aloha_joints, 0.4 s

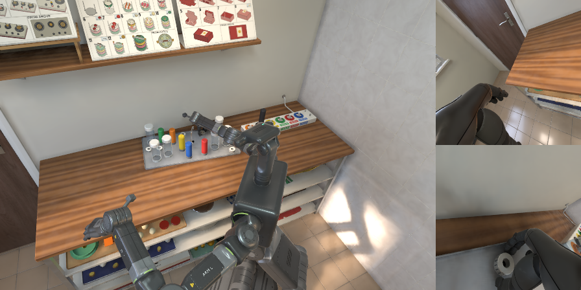R joints 57 45 -32 37 14 -83 84, 500 -669 842, 0 0 -100, -19 -98 0, 50, tips 15 14 125, 24 79 126, 6 79 126, -10 40 66, -22 39 60. L joints 119 66 -103 103 81 -70 39, 511 339 1109, 0 0 -100, -100 0 0, 96, tips 15 12 123, 21 -106 124, 4 -106 125, -13 -107 122, -28 -104 102. Torso joints 305. Base. Camera -9 707 2064, 20 -71 -68, -95 -31 4
[2.082, 1.157, -1.796, 1.793, 1.414, -1.221, 0.672, 1.00, 0.015, 0.012, 0.123, 0.021, -0.106, 0.124, 0.004, -0.106, 0.125, -0.013, -0.107, 0.122, -0.028, -0.104, 0.102, 0.992, 0.784, -0.559, 0.649, 0.251, -1.452, 1.471, 0.52, 0.015, 0.014, 0.125, 0.024, 0.079, 0.126, 0.006, 0.079, 0.126, -0.010, 0.040, 0.066, -0.022, 0.039, 0.060, 0.305, 0.000, 0.000, 0.000]

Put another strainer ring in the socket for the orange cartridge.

[2.080, 1.157, -1.797, 1.794, 1.413, -1.219, 0.673, 1.00, 0.015, 0.012, 0.123, 0.021, -0.106, 0.124, 0.004, -0.106, 0.125, -0.013, -0.107, 0.122, -0.028, -0.104, 0.102, 1.020, 0.809, -0.682, 0.647, 0.348, -1.440, 1.506, 0.52, 0.015, 0.014, 0.125, 0.024, 0.079, 0.126, 0.006, 0.079, 0.126, -0.010, 0.040, 0.066, -0.021, 0.039, 0.060, 0.305, 0.000, 0.000, 0.000]
